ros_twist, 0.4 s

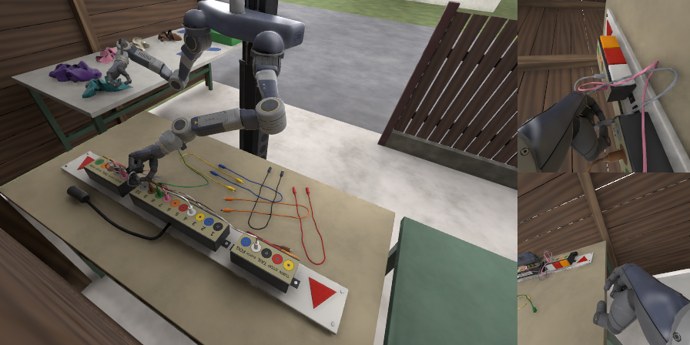R 400 -430 921, 7 82 -57, 100 -9 0, 11, tips 18 28 107, 18 66 108, 6 44 74, -9 40 66, -21 39 59. L 680 159 873, 70 37 -62, -52 85 -8, 0, tips 15 -35 106, 18 -57 109, 7 -45 62, -10 -43 55, -23 -42 50. Base. Camera 861 804 1482, -57 -43 -70, -65 76 6

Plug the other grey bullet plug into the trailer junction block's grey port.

right_twist: {linear: {x: 0.000, y: 0.000, z: 0.000}, angular: {x: 0.00, y: 0.00, z: 0.00}}
right_gripper: {position: 0.012}
right_thumb: {thumb_x: 0.000, thumb_y: 0.000, thumb_z: 0.000}
right_index: {index_x: 0.000, index_y: 0.000, index_z: 0.000}
right_middle: {middle_x: 0.000, middle_y: 0.000, middle_z: 0.000}
right_ring: {ring_x: 0.000, ring_y: 0.000, ring_z: 0.000}
right_little: {little_x: 0.000, little_y: 0.000, little_z: 0.000}
left_twist: {linear: {x: -0.009, y: 0.040, z: 0.001}, angular: {x: 0.00, y: 0.00, z: 0.00}}
left_gripper: {position: 0.000}
left_thumb: {thumb_x: 0.000, thumb_y: 0.000, thumb_z: 0.000}
left_index: {index_x: 0.000, index_y: 0.000, index_z: 0.000}
left_middle: {middle_x: 0.000, middle_y: 0.000, middle_z: 0.000}
left_ring: {ring_x: 0.000, ring_y: 0.000, ring_z: 0.000}
left_little: {little_x: 0.000, little_y: 0.000, little_z: 0.000}
cmd_vel: {linear: {x: 0.000, y: 0.000}, angular: {z: 0.000}}
